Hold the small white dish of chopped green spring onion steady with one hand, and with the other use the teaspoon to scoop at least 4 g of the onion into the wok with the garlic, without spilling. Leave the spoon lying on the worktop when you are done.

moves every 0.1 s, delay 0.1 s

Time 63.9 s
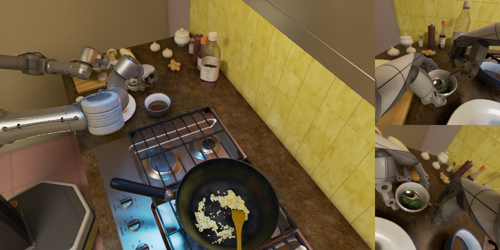C549 R459710495502600508550492586009t517533622i518569624m506547579r489544570e445637383 L443714505551576459428512432076t511495634i526400636m506406635r489453560e316707529

Lt500485500
Lt500485500
R499500499499500500500 Lt500485500
R499500500497501501500 Lt500485500m501507499
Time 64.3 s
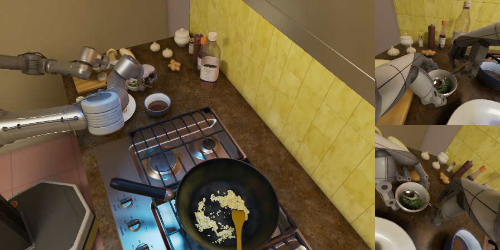C549 R459710495502600508550492586009t517533622i518569624m507547580r489544571e445637383 L443714505551576459428512432076t511495634i526400636m506406635r489453560e316707529

R499499501496502503500 Lt500485500
R499499501494502504500 Lt500485500
R499500500492503504500 Lt500485500
R499500500492503504500 Lt500485500
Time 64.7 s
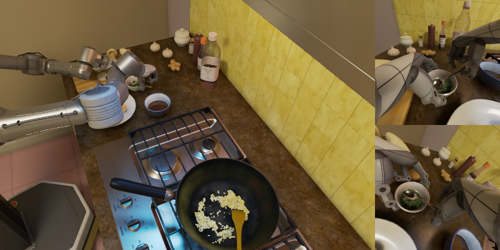C549 R459710495498600500552501585009t517533622i518569624m507547580r489544571e444635386 L443714505551576460428512432076t511495634i526400636m507406635r489453560e316707529

R499500500493502504500 Lt500485500
R499499500494502503500 Lt500485500
R499499500496501502500 Lt500485500
Lt500485500
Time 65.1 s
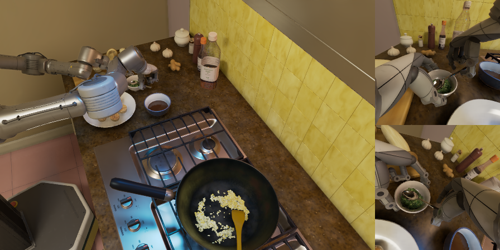C549 R459711495492599491555512583009t517533622i518569624m507547580r489544571e442631392 L443714505551576459428512432076t511495634i526400636m507406635r489453560e316707529

R499498500 Lt500485500
Lt500485500
Lt500485500
Lt500485500
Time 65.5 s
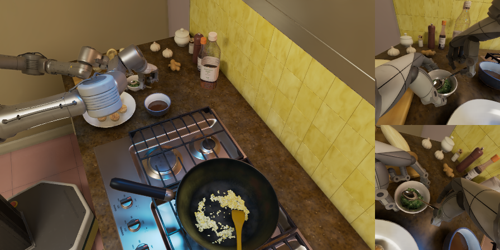C549 R459711495491599490555513583009t517533622i518569624m507547580r489544571e442631393 L443714505551576459428512432076t511495634i526400636m507406635r489453560e316707529

Lt500485500
Lt500485500
Lt500485500
Lt500485500
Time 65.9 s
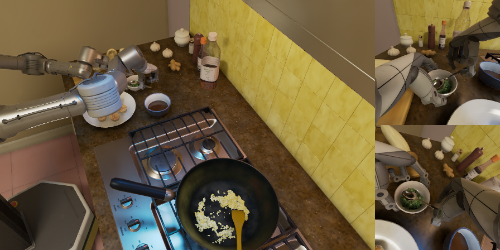C549 R459711495492599490555513583009t517533622i518569624m507547580r489544571e442631393 L443714505551576459428512432076t511495634i526400636m507406635r489453560e316707529

Lt500485500
Lt500485500
Lt500485500
Lt500485500
Lt500485500
Lt500485500
Lt500485500
Lt501485500
Lt501485500
Lt501485500
Lt501485500
Lt501485500
Lt501485500
Lt501485500
Lt501485500
Lt501485500
Lt501485500
Lt501485500
Lt501485500
Lt501485500
Lt501485500
Lt501485500
Lt501485500
Lt501485500
Lt501485500
Lt501485500
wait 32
R498499498500501500500
R498499497499502500500
R498499496499503499500
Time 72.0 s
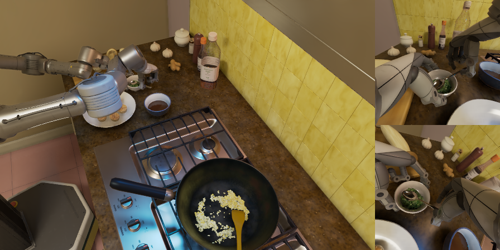C549 R459711495491599490555513582009t517533622i518569624m507547580r489544571e442631393 L443714505551576459428512432076t511495634i526400636m507406635r489453560e316707529

R497499496499504499500
R497499496500504499500
R498499497500503499500
hold
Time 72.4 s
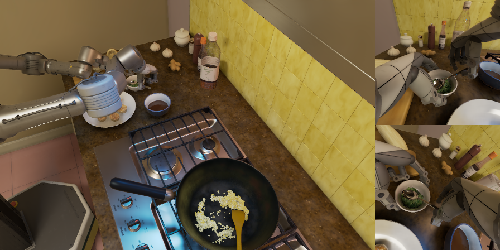C549 R458711494492599490559513579009t517533622i518569624m507547580r489544571e442631392 L443714505551576459428512432076t511495634i526400636m507406635r489453560e316707529

hold
R498499499
hold
R499499499
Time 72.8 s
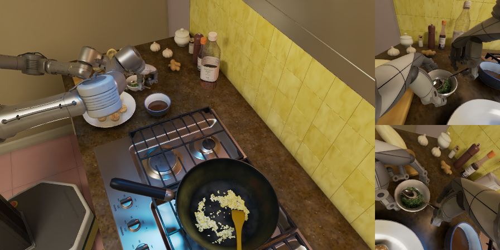C549 R458711493492599490561513578009t517533622i518569624m507547580r489544571e442631392 L443714505551576459428512432076t511495634i526400636m507406635r489453560e316707529

Rt500502500i500497500
Rt500504500i500495500
Rt501504500i501494500
Rt501505500i501494499
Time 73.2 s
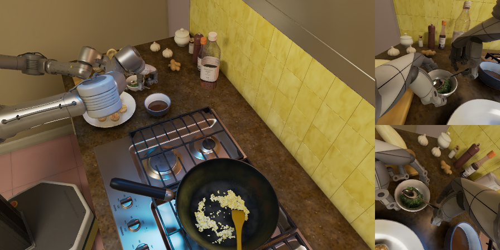C549 R458711493492599490561513578006t517534622i518567624m507547580r489544571e442631392 L443714505551576459428512432076t511495634i526400636m507406635r489453560e316707529

Rt501504500i501494499
Rt501504500i500495500
Rt501504500i500496500
Rt500501500i500499500
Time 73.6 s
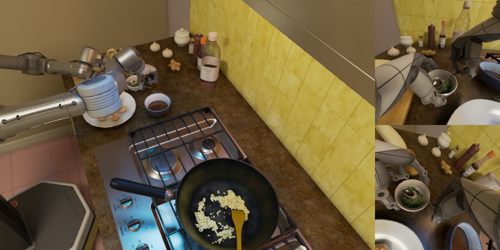C549 R458711493492599490561513579000t518539622i519561624m507547580r489544571e442631392 L443714505551576459428512432076t511495634i526400636m507406635r489453560e316707529

Rt500504498i501496497m500500499r500500499
Rt500503498m500500497r500500497
Rt500505499i500495498
Rt500505499i500496499m500500497r500500497
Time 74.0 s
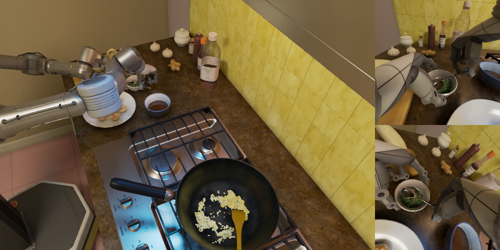C549 R458711493492599490561513579000t518541622i520559623m507547578r489544570e442631392 L443714505551576459428512432076t511495634i526400636m507406635r489453560e316707529

hold
hold
Rm500500499
hold
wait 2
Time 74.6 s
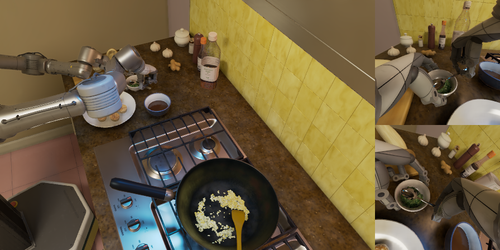C549 R458711493492599490561513579000t518541622i519558623m507547575r489544567e442631392 L443714505551576459428512432076t511495634i526400636m507406635r489453560e316707529

hold
R499498499
R499497499
R499495500
R498492500e498494504 Lt504485500i499506500m499507500
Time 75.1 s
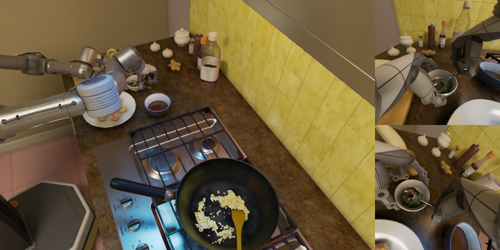C549 R458710493492599490561513578000t518541622i519558623m507547575r489544567e442630392 L443714505551576459428512432076t511495634i526400636m507406635r489453560e316707529

R498488500
R499486499t500506497r500500499
R499485499
R499487499t501508497i501496499m500500498r500501498
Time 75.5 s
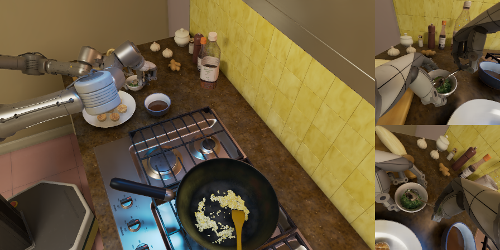C549 R458705493492599490561513578000t518541622i520558623m507547575r489544567e442627392 L443714505551576459428512432076t511495634i526400635m506406636r489453560e316707529

R499490500t501509496i501495498
R498493500
Rt501510495i501494497m500501498r500500498
Rt501511495i501493497m500501498
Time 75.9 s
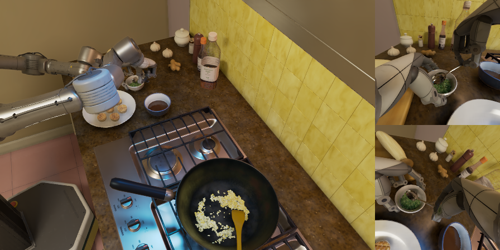C549 R458702493492599490561513579000t518542622i520557623m507547573r489545565e441625391 L443714505551576459428512432076t511495634i526400635m506406636r489453560e316707529

Rt501512494i501493497m500501498r500501498
Rt501512495i501493498m500500498
R499499499499500500500t501511495i502491496m500500498r500501498
R499500500498500502500t501510496i502492496m500500498
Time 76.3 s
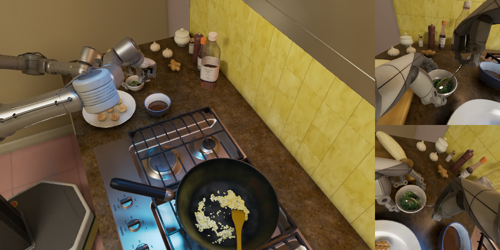C549 R458702493492599489561513578000t519544622i520557623m507548570r489546563e441625391 L443714505551576459428512432076t511495634i526400635m506406636r489453560e316707529

R500501500496501503500t501508497i501492496
R500504501493503505500t500507497m500501499r500501499
R500505501491503508500t500507497i500493496
R500507501489503509500t501506497m500500499
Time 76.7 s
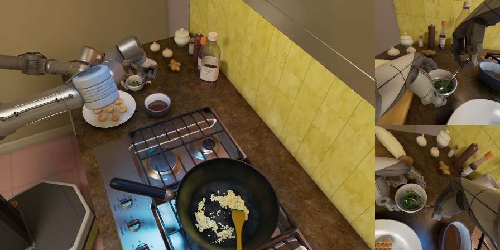C549 R458704493486597482561523575000t519545621i520557624m507549568r489547561e440625395 L443714505551576460428512432076t511495634i526400635m506406636r489453560e316707529

R501508501488504509500t500507497i501492496
R500508501487504510500t500507497
R500507501488504510500t500507497
R500507501489504509500t500507497
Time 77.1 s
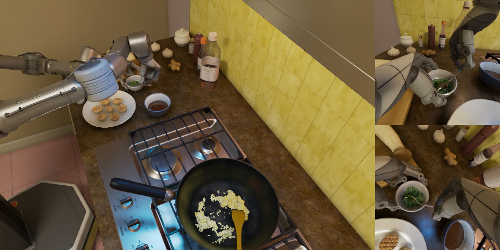C549 R458707493470589466560545566000t519544621i519557624m507548568r489547561e437628406 L443714505551576460428512432076t511495634i526400635m506406636r489453560e316707529

R499506500490503507500t500507497
R499504500493502505500t500506498i501493496
R499502499496501503500i501492496
Rt500506498
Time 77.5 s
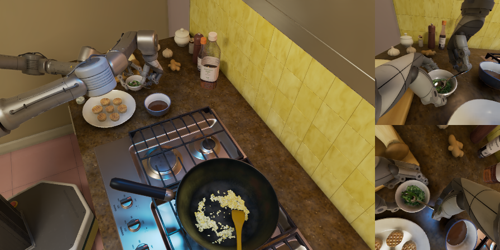C549 R458709493459581457557559557000t519545621i520556624m507548568r489547561e433634417 L443714506551576460428512432076t511495634i526400635m506406636r489453560e316707529

Rt500506498
Rt500506498
Rt500506498
Rt500506498
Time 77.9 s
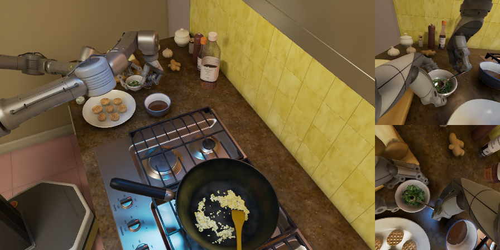C549 R458709493459580457557560557000t519545621i520556624m507548568r489547561e432635418 L443714505551576459428512432076t511495634i526400635m506406636r489453560e316707529

Rt500507498
Rt500501500i500498499
Ri501498499m500500502r500499501
Ri501498498m500499504r500498503
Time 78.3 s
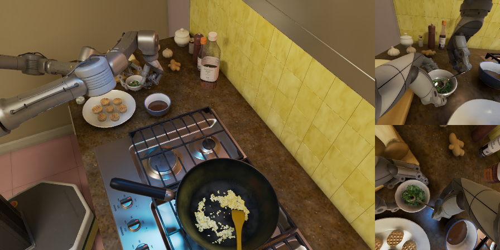C549 R458710493459580457557560557000t519545622i519557624m507548568r489547561e432635418 L443714505551576459428512432076t511495634i526400635m506406636r489453560e316707529

Rm500499504r500498503
Rt500501499m500500503r500499503
Rm500500502
hold
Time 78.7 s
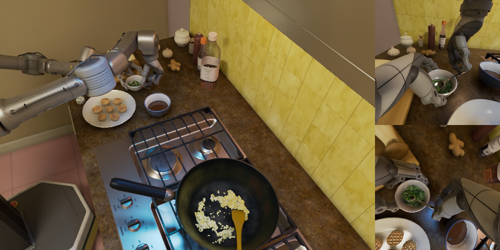C549 R458709493459580457557560557000t519544621i520557624m507548572r489545564e432635418 L443714505551576459428512432076t511495634i526400635m506406636r489453560e316707529

Rt500501500i500498499
hold
hold
Rm500500501
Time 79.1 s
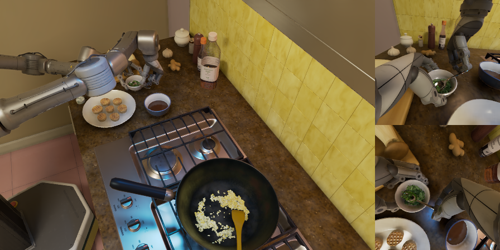C549 R458709493459580457557560557000t519544621i520557624m507547573r489545565e432635418 L443714505551576459428512432076t511495634i526400635m506406636r489453560e316707529

Lt501485500m501507499
Lt501485500
Rr500500501 Lt501485500
Lt501485500
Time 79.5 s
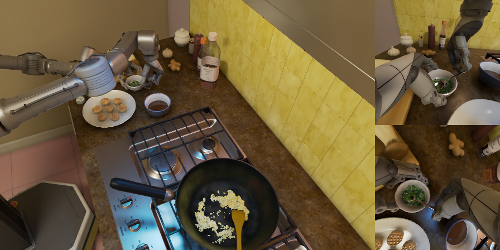C549 R458709493459580457557560557000t519544621i520557624m507547574r489545565e432635418 L443714505551576459428512432076t511495634i526400635m507406636r489453560e316707529

Lt501485500
Rt500502500 Lt501485500
Lt501485500
Lt501485500
Lt501485500
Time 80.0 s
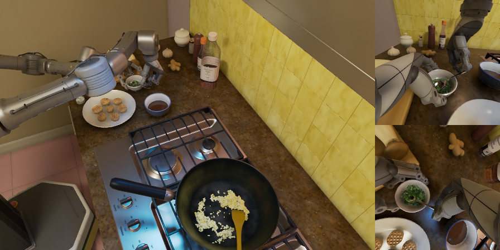C549 R458709493459580457557560557000t519544622i520557624m507547574r489545566e432635418 L443714505551576459428512432076t511495634i526400635m507406636r489453560e316707529

Lt501485500
Lt501485500
Lt501485500
Lt501485500
Lt501485500
Lt501485500
Lt501485500
Lt501485500
Lt501485500
Lt501485500
Lt501485500
Lt501485500
Lt501485500
Lt501485500
Lt501485500
Lt501485500
Lt501485500
Lt501485500
Lt501485500
Lt501485500
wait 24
R499497499t500501500e496499505
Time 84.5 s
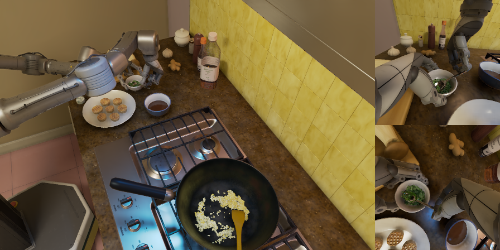C549 R458709493459580457557560557000t519544622i520557624m507547574r489545566e432635418 L443714505551576459428512432076t511495634i526400635m507406636r489453560e316707529

R499494499502500498500t500497500i500502499m500500502r500499502
R499491499504499496500t499491500i499509500r500499504
R499489498506498495500t498488500i498512500m500500502r500499505
R499489498508497493500m500500502
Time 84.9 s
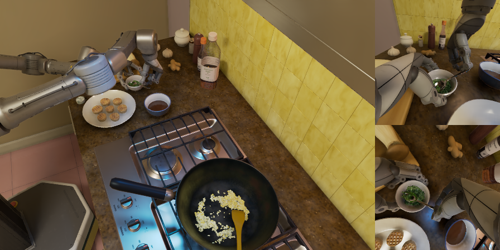C549 R458708493461582459558557558000t518541622i520560623m507547575r489544568e433631416 L443714506551576459428512432076t511495634i526400635m507406636r489453560e316707529

R498491497510497491500m500500502
R497495496512497490500m499500502r500500501
R497498495513496490500m499500502
R496500495513496490500m500500502
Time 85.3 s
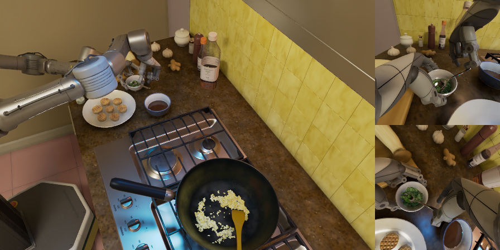C549 R458705493474592470561540568010t517532622i518570624m507547577r489544571e437626405 L443714505551576459428512432076t511495634i526400635m507406636r489453560e316707529

R495500495513496489500m500500502
R495501495513496489500t500501500e507501475
R495502495513496490500e507506477
R496503496511497492500e506510481
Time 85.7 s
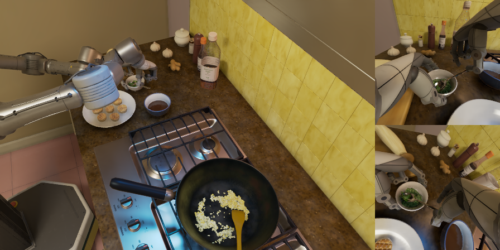C549 R457705492492599487561516577010t517532622i518570624m507547580r489544571e441624393 L443714505551576459428512432076t511495634i526400635m507406636r489453560e316707529

R496505497509498494500e505513486
R498506498505498496500e504514492
R499507499503499498500e503514496
R499506500e501508501
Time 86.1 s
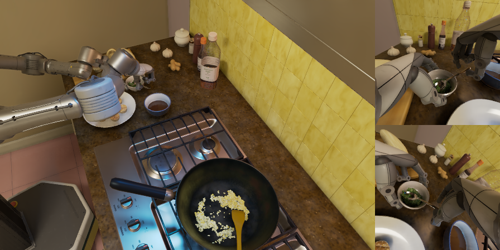C549 R457708491502600499559500581010t517533622i518570624m507547580r489544571e443628386 L443714505551576459428512432076t511495634i526400635m507406636r489453560e316707529

R499506499e500505504
R499503500e500504504
R499502499e500504504
Re500503503
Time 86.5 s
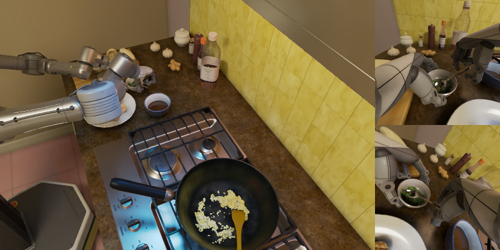C549 R457710492502600501559498581010t517533622i518570624m507547580r489544571e443630385 L443714505551576459428512432076t511495634i526400635m507406636r489453560e316707529

hold
hold
hold
hold
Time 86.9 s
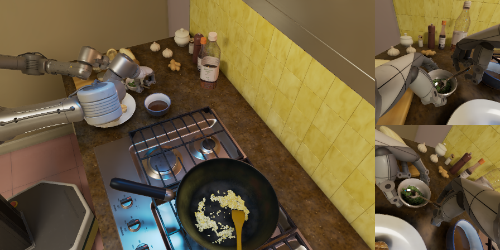C549 R457711491502600501559498581010t517533622i518570624m507547580r489544571e443631385 L443714505551576460428512432076t511495634i526400635m507406636r489453560e316707529

hold
hold
hold
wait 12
R499499500498501500500t500503500i500497500
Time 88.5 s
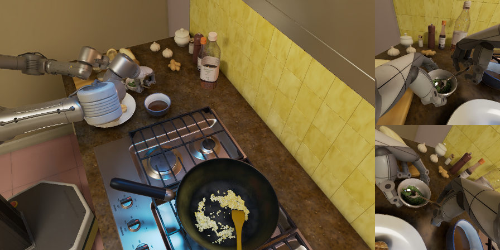C549 R457711491502600501559498581010t517533622i518570624m507547580r489544571e443631385 L443714505551576459428512432076t511495634i526400635m507406636r489453560e316707529

R500499501496501501500t501504500i501496500
R500498501495501502500t501504500i501495500
R500498501495501502500t501504500i501495500
R499498500497501501500t501504500i500495500
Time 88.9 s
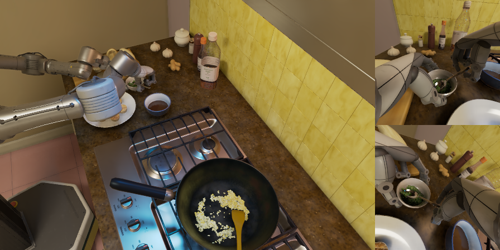C549 R457711492500600496560503580004t517536622i519567624m507547580r489544571e443629388 L443714505551576460428512432076t511495634i526400635m507406636r489453560e316707529

Rt501504500i500495500
Rt500504501i500495500 Lt502485500m499508499
Rt501504501i501495500
Rt500501500i500498499
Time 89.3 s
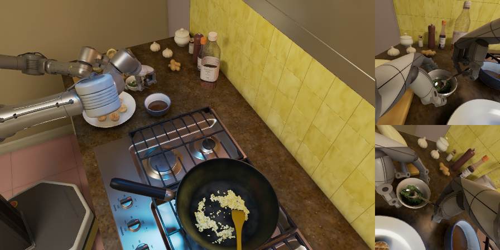C549 R457710492499600493561506579000t518540622i519562624m507547580r489544571e442628390 L443714505551576459428512432076t511495634i526400635m507406636r489453560e316707529

Rt500503498i501496497m500500499r500500498
Rt500506496i501493495m500500496r500500497
Rt500504498i501496498r500500497
Rt500506498i500496499m500500497r500500497
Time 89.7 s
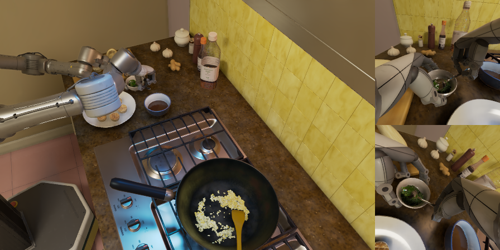C549 R457710492499600493561506579000t518542622i520558622m507547578r489544570e442628390 L443714505551576459428512432076t511495634i526400635m506406635r489453560e316707529

Rt500506498m500500497r500500497
Rt500506498m500500497r500500497
Ri501496499m500500497r500500497
Rm500500497r500501497 Lt501485500
